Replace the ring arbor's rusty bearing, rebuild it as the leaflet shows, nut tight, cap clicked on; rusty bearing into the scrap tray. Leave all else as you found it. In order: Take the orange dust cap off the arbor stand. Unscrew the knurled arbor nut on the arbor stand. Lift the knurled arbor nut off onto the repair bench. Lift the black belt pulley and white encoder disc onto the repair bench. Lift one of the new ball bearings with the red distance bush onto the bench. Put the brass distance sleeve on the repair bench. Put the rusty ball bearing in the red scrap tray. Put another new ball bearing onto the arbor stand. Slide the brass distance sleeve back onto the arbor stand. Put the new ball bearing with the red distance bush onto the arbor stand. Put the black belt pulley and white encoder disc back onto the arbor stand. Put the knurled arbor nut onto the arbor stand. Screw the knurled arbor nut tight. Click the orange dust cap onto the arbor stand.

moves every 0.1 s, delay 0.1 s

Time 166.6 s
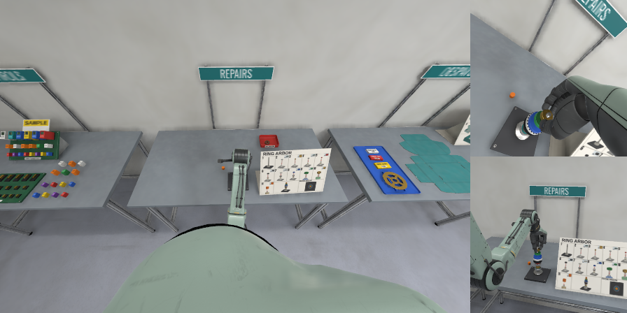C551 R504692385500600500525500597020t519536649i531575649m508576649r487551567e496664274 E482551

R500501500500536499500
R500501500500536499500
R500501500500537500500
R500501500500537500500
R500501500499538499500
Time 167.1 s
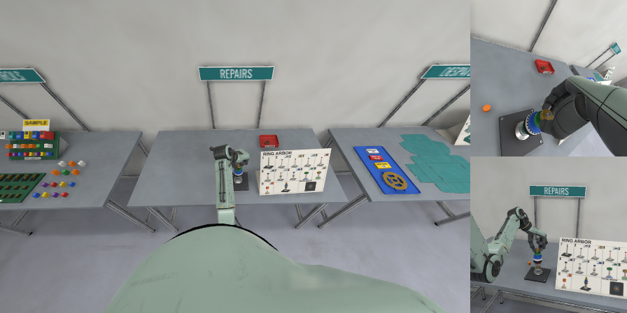C551 R504692385499600501580500559020t520536649i531575649m508576649r487551567e490660283 E482551

R500500500499538499500
R500500500499538500500
R500500500499538500500
R500500499499531500500t501509498i499495499m500497499
R501500499499516500500t500502500i500499500m500499500
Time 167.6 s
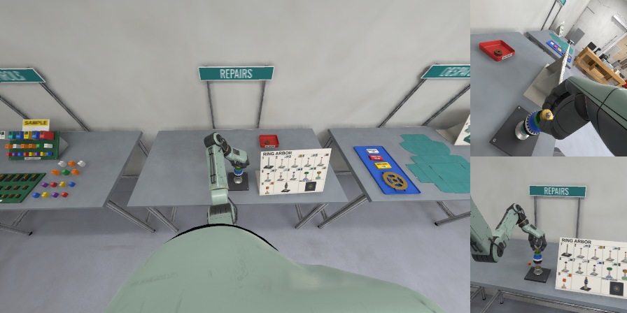C551 R504692385500600500600500492020t520536649i531575649m508576649r487551567e486649301 E482551

Rt500499500i500501500m500501500
R500500499500499500500
R500500500500491500500t500500499i500501500m500501500
R500500500500475500500t500500499i500501500m500502500
R500500500500463500500t500496500i500504500m500505500
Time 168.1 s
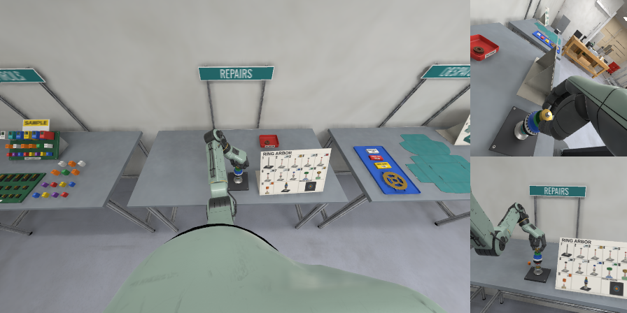C551 R504692385500600499600500494024t521534649i531577650m508577649r487551567e486652297 E482551

R500500499501458500500t499495500i500506500m500506500r500498505
R500499499501458500500m500504500r500499506
R500499500501459500500t499498500i500502500r500499508
R501500501501460500500r500499507
R501500501501462500500t500501500r500499506
